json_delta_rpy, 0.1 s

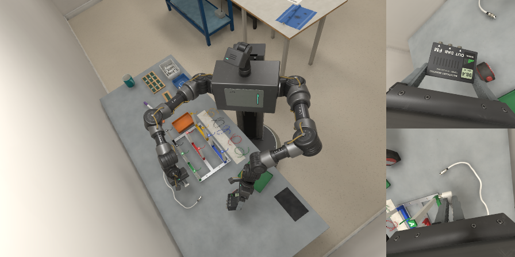R 620 -293 961, 6 14 -99, 65 -76 -7, 10. L 669 32 971, 55 -28 -79, -83 -12 -54, 100. Base. Camera 956 145 2327, -44 -29 -85, -22 95 -21

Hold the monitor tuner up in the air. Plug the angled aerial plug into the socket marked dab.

{"right": {"position": {"x": 14.5, "y": 17.1, "z": 1.5}, "rotation": {"roll": 0.9, "pitch": -0.3, "yaw": -1.1}, "grip": 0.00}, "left": {"position": {"x": -1.8, "y": -9.5, "z": 0.3}, "rotation": {"roll": 0.9, "pitch": -2.4, "yaw": 1.1}, "grip": 0.82}}
